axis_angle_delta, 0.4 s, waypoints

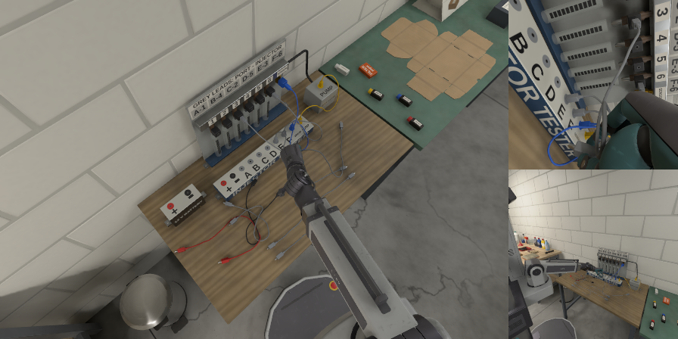R 672 -164 907, 17 -60 -78, 98 5 17, 0, tips 16 38 122, 16 62 122, 7 33 70, -8 29 64, -17 31 56. Base. Camera 269 228 1949, 38 -20 -90, -50 -87 -2

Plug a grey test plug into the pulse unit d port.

position: 7.6 6.8 -1.9; rotation: -0.88 0.19 0.43 23.9; thumb: 0.0 1.1 -0.4; index: 0.2 -1.0 -0.2; middle: 0.0 0.0 0.0; ring: -0.1 0.0 -0.2; little: 0.1 0.0 0.1
base: 0.0 0.0 0.0
